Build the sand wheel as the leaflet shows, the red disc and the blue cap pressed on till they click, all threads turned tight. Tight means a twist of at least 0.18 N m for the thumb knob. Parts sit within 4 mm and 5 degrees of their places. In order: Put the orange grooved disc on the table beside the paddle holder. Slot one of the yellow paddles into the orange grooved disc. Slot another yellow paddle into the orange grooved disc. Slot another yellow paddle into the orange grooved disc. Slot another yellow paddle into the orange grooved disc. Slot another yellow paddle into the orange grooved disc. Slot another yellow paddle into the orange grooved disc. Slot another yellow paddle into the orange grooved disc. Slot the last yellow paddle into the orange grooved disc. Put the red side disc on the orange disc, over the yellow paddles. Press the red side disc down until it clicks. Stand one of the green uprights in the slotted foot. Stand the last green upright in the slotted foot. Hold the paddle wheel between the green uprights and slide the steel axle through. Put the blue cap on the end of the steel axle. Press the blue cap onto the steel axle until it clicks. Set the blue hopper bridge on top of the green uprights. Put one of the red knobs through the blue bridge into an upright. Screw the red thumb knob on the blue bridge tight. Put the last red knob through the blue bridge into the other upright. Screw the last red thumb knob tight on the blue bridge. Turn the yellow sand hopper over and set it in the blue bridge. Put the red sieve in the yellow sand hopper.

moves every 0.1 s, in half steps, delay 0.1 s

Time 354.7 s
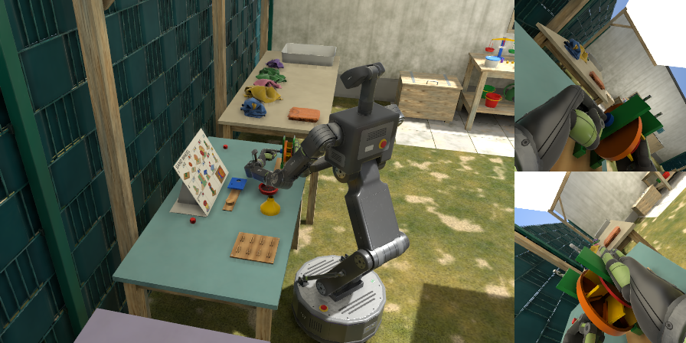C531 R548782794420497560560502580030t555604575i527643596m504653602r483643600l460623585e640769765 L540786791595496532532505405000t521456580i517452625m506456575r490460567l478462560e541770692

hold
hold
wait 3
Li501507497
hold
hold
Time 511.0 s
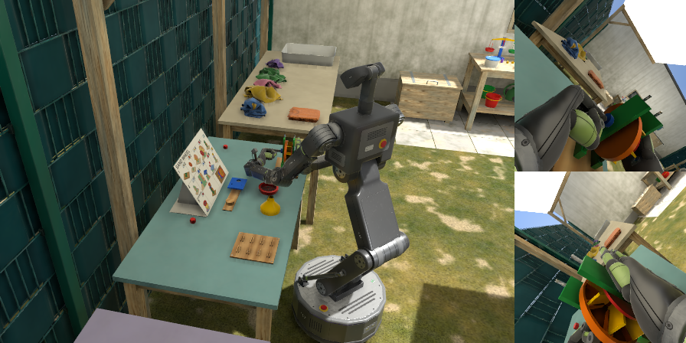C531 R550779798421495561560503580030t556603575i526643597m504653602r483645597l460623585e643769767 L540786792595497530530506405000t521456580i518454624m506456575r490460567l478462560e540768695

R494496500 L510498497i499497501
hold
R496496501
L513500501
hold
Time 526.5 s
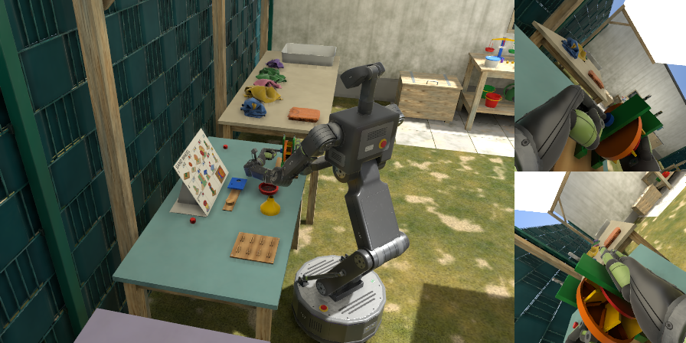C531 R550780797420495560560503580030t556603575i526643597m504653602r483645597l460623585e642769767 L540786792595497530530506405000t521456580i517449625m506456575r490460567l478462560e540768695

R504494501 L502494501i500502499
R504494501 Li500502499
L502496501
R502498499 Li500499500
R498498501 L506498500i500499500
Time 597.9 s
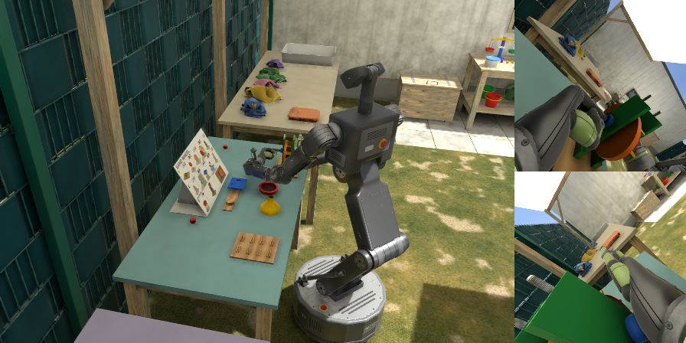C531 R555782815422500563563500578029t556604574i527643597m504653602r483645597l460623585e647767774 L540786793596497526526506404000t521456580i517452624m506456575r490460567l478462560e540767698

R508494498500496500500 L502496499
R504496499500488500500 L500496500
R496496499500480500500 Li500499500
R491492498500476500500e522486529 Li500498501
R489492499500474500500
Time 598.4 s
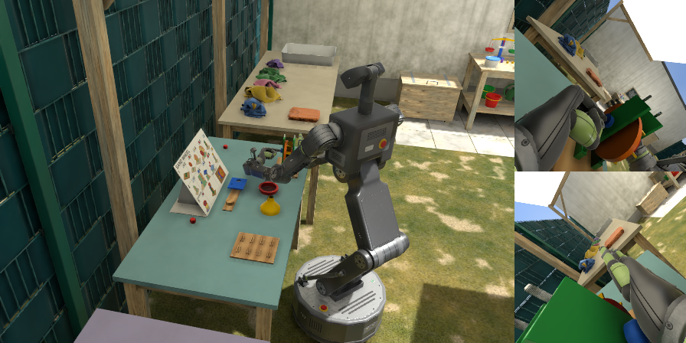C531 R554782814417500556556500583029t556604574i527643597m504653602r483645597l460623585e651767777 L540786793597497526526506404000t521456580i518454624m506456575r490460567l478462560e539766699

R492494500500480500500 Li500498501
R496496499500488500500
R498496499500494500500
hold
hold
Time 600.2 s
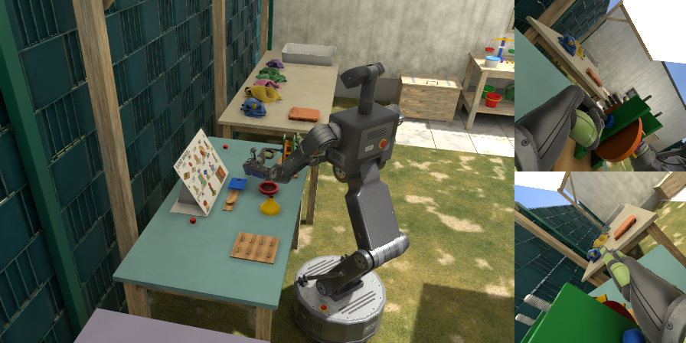C531 R553781813409500542542500591029t556604574i527643597m504653602r483645597l460623585e656764781 L540786793597497526526506404000t521456580i518452624m506456575r490460567l478462560e539766699

R501498498
R492498500
R486498502
R486496504
R492496502
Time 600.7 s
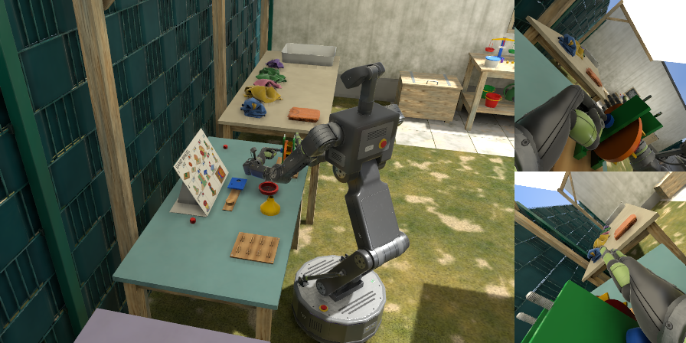C531 R551781814409500542542500591029t556604574i527643597m504653602r483645597l460623585e655764781 L540786793597497526526506404000t521456580i518452624m506456575r490460567l478462560e539766699

L504498499
R499498498 L506498498
R498498501 L508498498
R496496501
R496496501 L508498498
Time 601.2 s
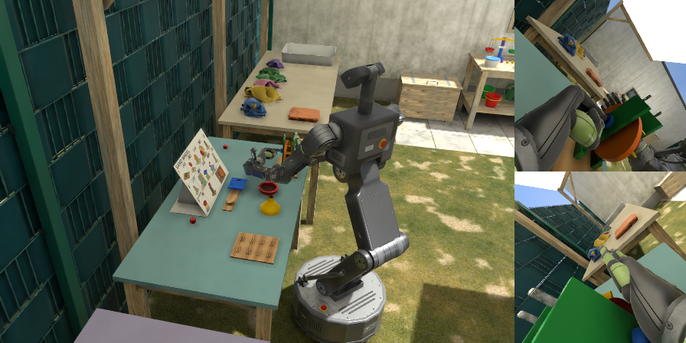C531 R550781814409500542542500591029t556604574i527643597m504653602r483645597l460623585e653764781 L540786793597497526526506404000t521456580i518452625m506456575r490460567l478462560e540767699

R496496501501500502500 Li499500500
R496496501 L510498497
R496496501
Li500502499
hold
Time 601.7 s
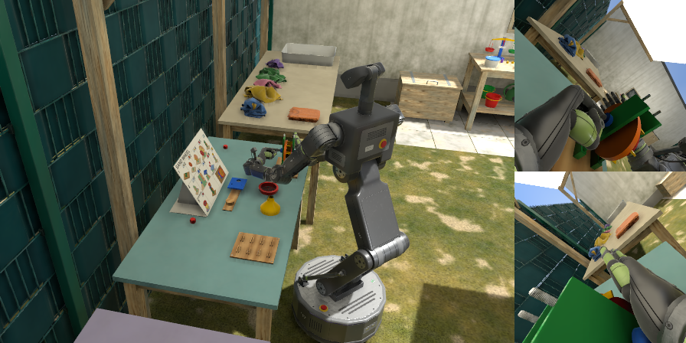C531 R549781814409500541541500591029t556604574i527643597m504653602r483645597l460623585e653764781 L540786793596497526526506404000t521456580i517450625m506456575r490460567l478462560e540767698

Li500503499
Li501506498
hold
Li500503499
Li500502499
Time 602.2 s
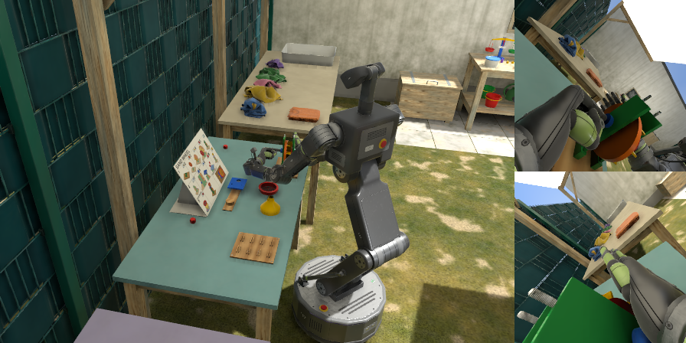C531 R549781814409500540540500591029t556604574i527643597m504653602r483645597l460623585e653764781 L540786793596497526527506404000t521456580i517453624m506456575r490460567l478462560e540767698

hold
hold
Li500501500
hold
hold
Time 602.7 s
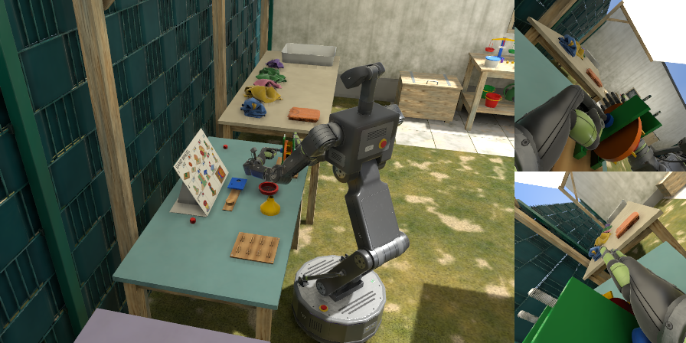C531 R549781814408500540540500592029t556604574i527643597m504653602r483645597l460623585e653764781 L540786793596497526526506404000t521456580i517451625m506456575r490460567l478462560e540767698

R500496500 Li500503499
R504496499 L506498500i500504499
R506496498 L504498499
R508496498 L500498500
R506496500
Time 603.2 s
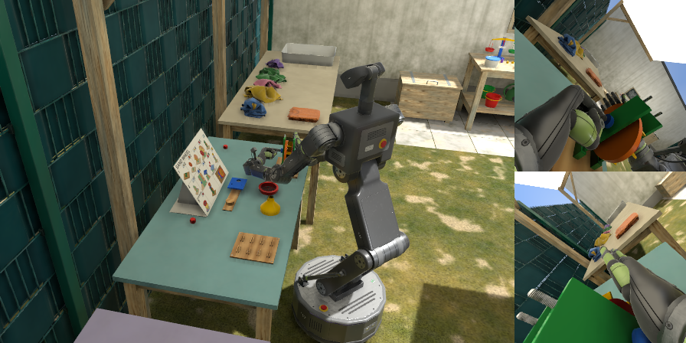C531 R550781814409500541541500591029t556604574i527643597m504653602r483645597l460623585e654764781 L540786793597497526526506404000t521456580i517454624m506456575r490460567l478462560e540767698

R506500507 Li500499500
R504500507 Li500498501
hold
hold
R500498500
R498498499 L503498497
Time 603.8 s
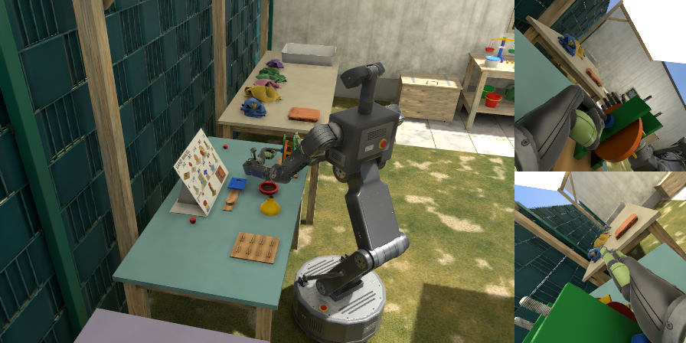C531 R550781815409500542542500591029t556604574i527643597m504653602r483645597l460623585e654764781 L540786793597497526526506404000t521456580i518452625m506456575r490460567l478462560e539766699

R496496499 L506498498
L508498498
R496496501
L510498497
R496494499
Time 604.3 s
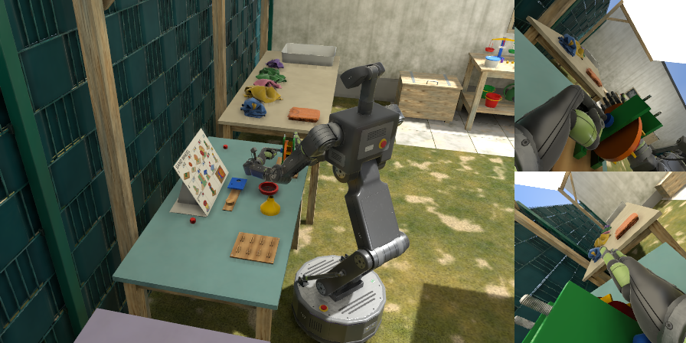C531 R549781815409500541541500591029t556604574i527643597m504653602r483645597l460623585e653764781 L540786793597497526526506404000t521456580i517452625m506456575r490460567l478462560e539767698

R496496499 Li500501500
hold
Li500502499
hold
Li499500500
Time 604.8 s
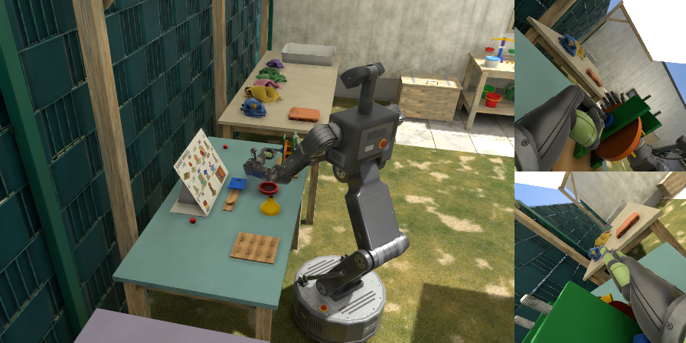C531 R549781815409500541541500591029t556604574i527643597m504653602r483645597l460623585e653764781 L540786793596497526526506404000t521456580i517452625m506456575r490460567l478462560e540767698

Li499500500
Li499499500
hold
hold
Li499499500
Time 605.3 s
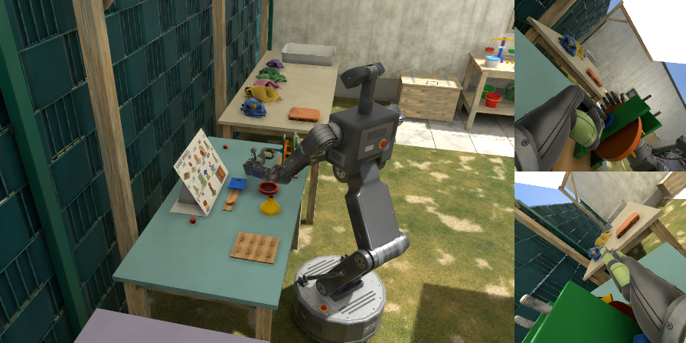C531 R549781815409500540540500591029t556604574i527643597m504653602r483645597l460623585e654764781 L540786793596497526526506404000t521456580i517451625m506456575r490460567l478462560e540767698

hold
Li499499501
Li499499501
Li500505498
R500496500e492496502 L506498500
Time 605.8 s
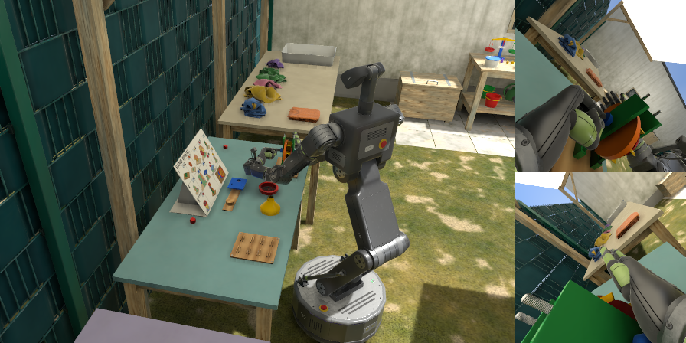C531 R549781815409500541541500591029t556604574i527643597m504653602r483645597l460623585e653764781 L540786793596497526526506404000t521456580i517448626m506456575r490460567l478462560e540767698

R504496499e495496503 L504498501i500503499
R506496498 L504498499i500501500
R508496498 L501498498i500501500
R508498500 L499496498i500503499
R508500506 L500496500
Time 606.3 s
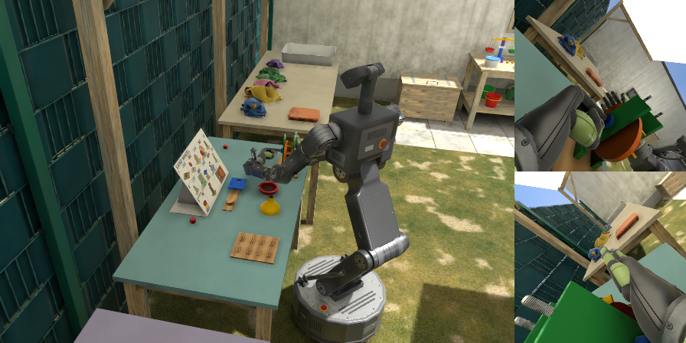C531 R550780815409500541541500591029t556604574i527643597m504653602r483645597l460623585e654763782 L540786793597497526526506404000t521456580i517452625m506456575r490460567l478462560e539767699

Li500501500
Li500499501
hold
R502498499
R498498501 L506498498
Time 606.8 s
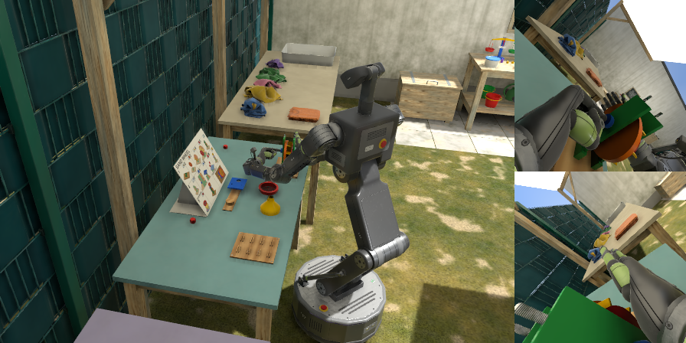C531 R551781816409500542542500591029t556604574i527643597m504653602r483645597l460623585e654763782 L540786793597497526526506404000t521456580i518453624m506456575r490460567l478462560e539766699

R496496501 L508498498
R496496499 Li500499500
R498496499 L505498497
R498496499 Li499498501
R498496501 L508498498i499498501
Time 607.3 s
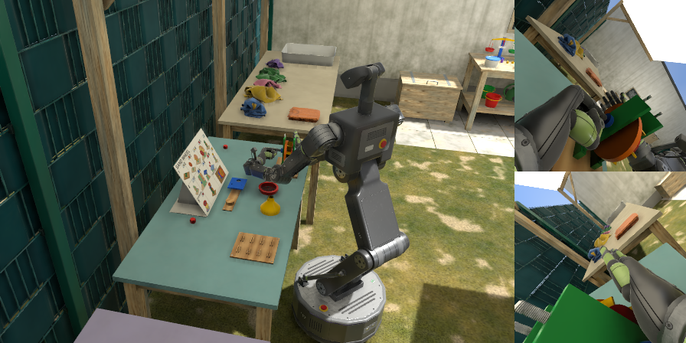C531 R550781816409500542542500591029t556604574i527643597m504653602r483645597l460623585e653763782 L541786793597497526526506404000t521456580i517451624m506456575r490460567l478462560e540767698

hold
Li500502499
Li500504499
hold
hold
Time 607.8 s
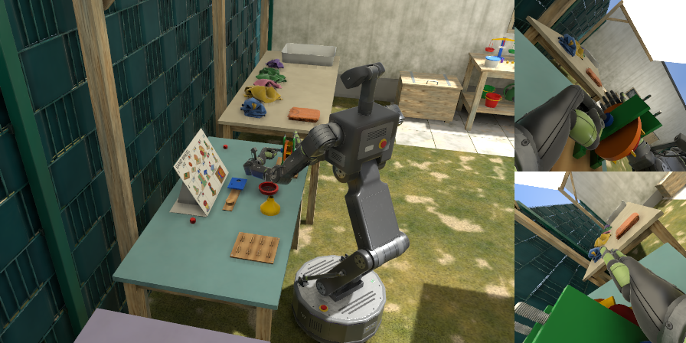C531 R549781816409500541541500591029t556604574i527643597m504653602r483645597l460623585e653763782 L541786793597497526526506404000t521456580i517450625m506456575r490460567l478462560e540767698

Li500503499
hold
hold
Li500503499
hold
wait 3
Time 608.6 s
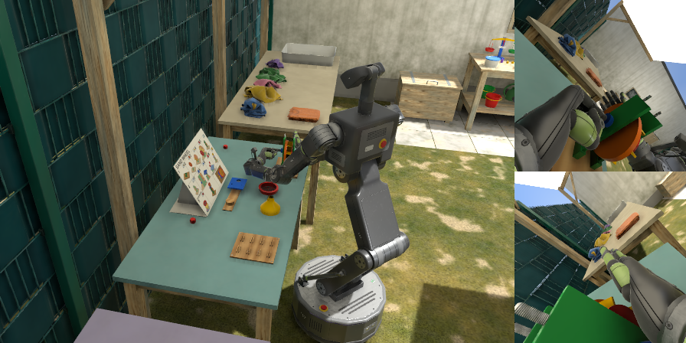C531 R549781816409500541541500591029t556604574i527643597m504653602r483645597l460623585e653763782 L541786793596497526526506404000t521456580i517452625m506456575r490460567l478462560e540767698

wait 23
Li500501500
hold
hold
hold
hold
hold
hold
hold
hold
hold
hold
hold
hold
hold
Li500499500
hold
hold
hold
hold
Li499498501
hold
Li499497501
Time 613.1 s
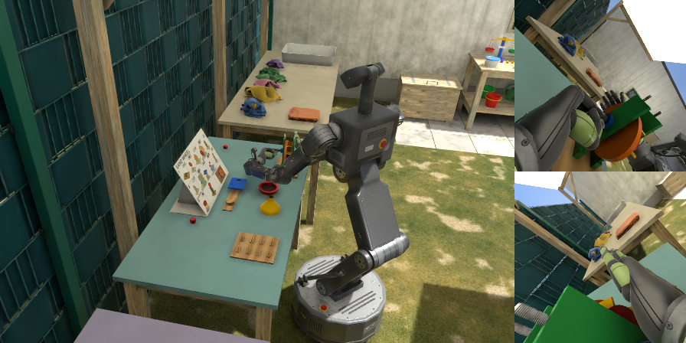C531 R549781816409500541541500591029t556604574i527643597m504653602r483645597l460623585e653763782 L541786793597497526526506404000t521456580i517453624m506456575r490460567l478462560e540767698

Li500498500
hold
hold
Li499497501
hold
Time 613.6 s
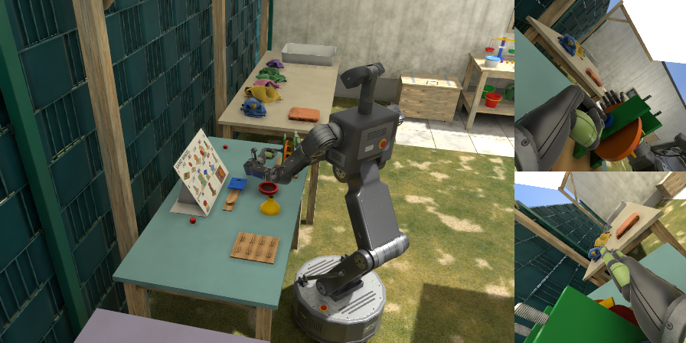C531 R549781816409500541541500591029t556604574i527643597m504653602r483645597l460623585e653763782 L541786793597497526526506404000t521456580i517453624m506456575r490460567l478462560e540767698

hold
Li500499500
Li500501499
hold
hold
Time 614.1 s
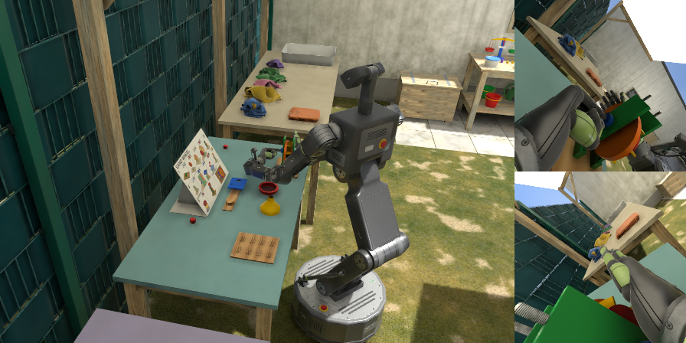C531 R549781816409500541541500591029t556604574i527643597m504653602r483645597l460623585e653763782 L541786793597497526526506404000t521456580i517450625m506456575r490460567l478462560e540767698

hold
Li500502499
Li500503499
hold
hold
Li500504499
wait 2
Li501505498
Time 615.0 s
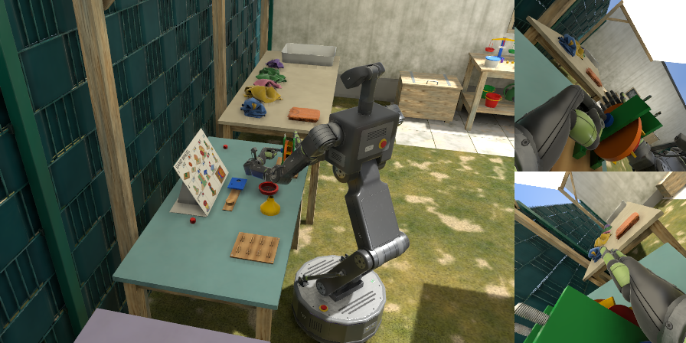C531 R549781816409500541541500591029t556604574i527643597m504653602r483645597l460623585e653763782 L541786793596497526526506404000t521456580i517451625m506456575r490460567l478462560e540767698

Li501504499
hold
Li500504499
Li500502499
hold
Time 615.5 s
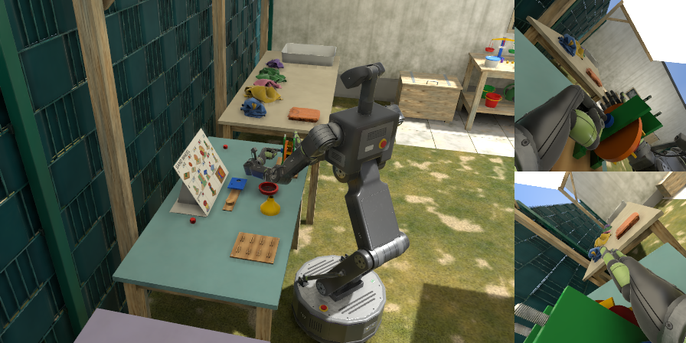C531 R549781816409500541541500591029t556604574i527643597m504653602r483645597l460623585e653763782 L541786793596497526526506404000t521456580i517453624m506456575r490460567l478462560e540767698

hold
hold
Li500501500
hold
Li500502499
hold
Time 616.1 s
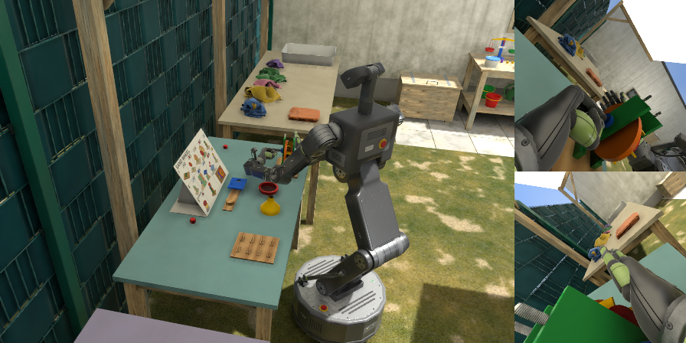C531 R549781816409500541541500591029t556604574i527643597m504653602r483645597l460623585e653763782 L541786793597497526526506404000t521456580i517452625m506456575r490460567l478462560e540767698

hold
Li500503499
Li500502499
hold
Li500503499
hold
Li501505498
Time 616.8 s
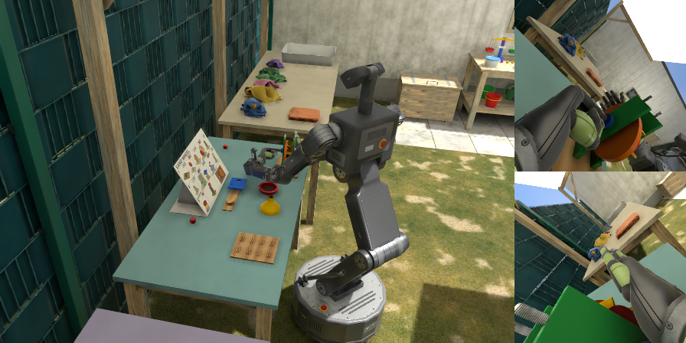C531 R549781816409500541541500591029t556604574i527643597m504653602r483645597l460623585e653763782 L541786793596497526526506404000t521456580i517452624m506456575r490460567l478462560e540767698

Li501505498
Li501505498
Li501505498
Li501506498
hold
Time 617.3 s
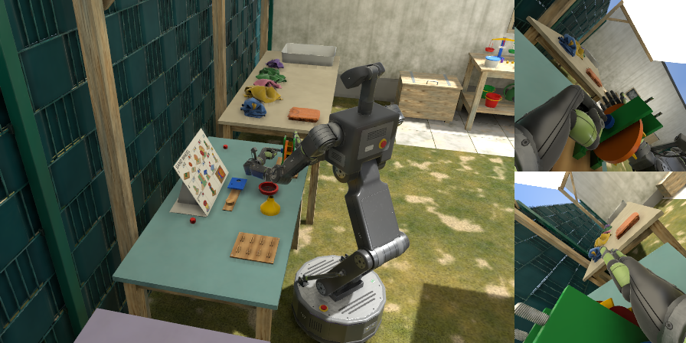C531 R549781816409500541541500591029t556604574i527643597m504653602r483645597l460623585e653763782 L541786793596497526526506404000t521456580i518455624m506456575r490460567l478462560e540767698

Li501505498
Li500503498
hold
Li500501499
hold
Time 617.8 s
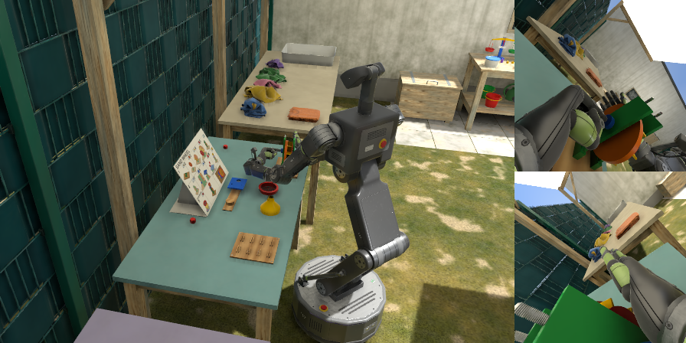C531 R549781816409500541541500591029t556604574i527643597m504653602r483645597l460623585e653763782 L541786793596497526526506404000t521456580i518455623m506456575r490460567l478462560e540767698

Li500501500
hold
Li500503499
Li501505498
hold
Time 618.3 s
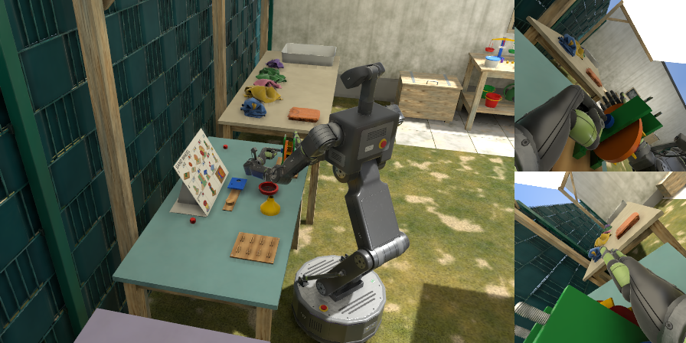C531 R549781816409500541541500591029t556604574i527643597m504653602r483645597l460623585e653763782 L541786793596497526526506404000t521456580i518454624m506456575r490460567l478462560e540767698

Li501505498
hold
Li501505498
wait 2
Li500503498
hold
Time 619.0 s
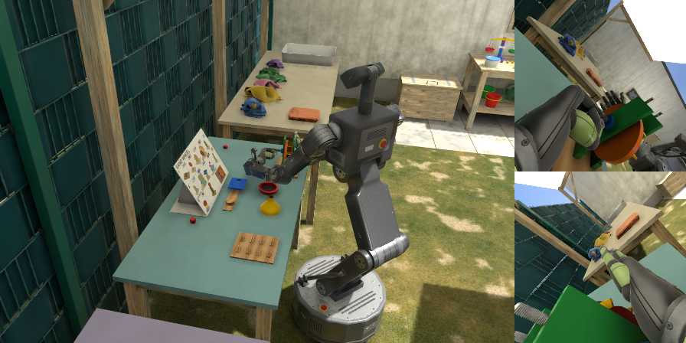C531 R549781816409500541541500591029t556604574i527643597m504653602r483645597l460623585e653763782 L541786793596497526526506404000t521456580i518456623m506456575r490460567l478462560e540767698

hold
hold
Li500503499
hold
Li501504498
Li501505497
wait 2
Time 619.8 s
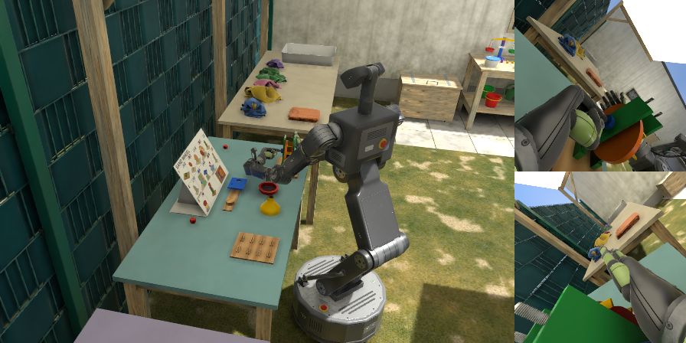C531 R549781816409500541541500591029t556604574i527643597m504653602r483645597l460623585e653763782 L541786793596497526526506404000t521456580i518457622m506456575r490460567l478462560e540767698

hold
Li501504499
Li501504498
Li501506497
hold
Li501506498
L508498498i501505498
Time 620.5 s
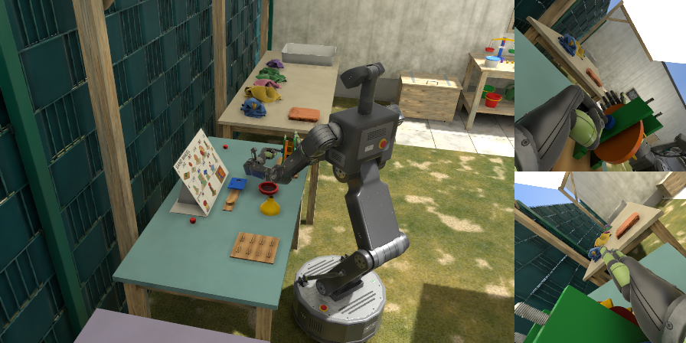C531 R549781816409500541541500591029t556604574i527643597m504653602r483645597l460623585e653763782 L541786793596497526526506404000t521456580i519460621m506456575r490460567l478462560e540767698

R503496497 L506498498
R508496498 L502498499i502506496
R508498498 L500498500i501504498
R510498497500504500500 Li499500500
R511498495500508500500 L499496498i498492504
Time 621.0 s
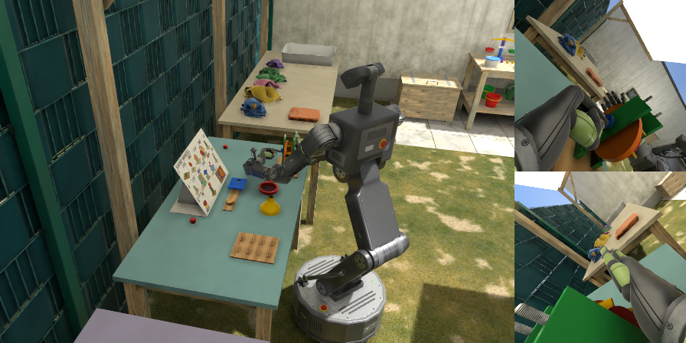C531 R550780816409500542542500591029t556604574i527643597m504653602r483645597l460623585e654763782 L540786793597497526526506404000t521456580i519464619m506456575r490460567l478462560e539767699

R512500493500512500500 Li498492504
R512500491500512500500 Li498491504
R509498494500508500500 L502498499
R503498497
R500498500 L504498499
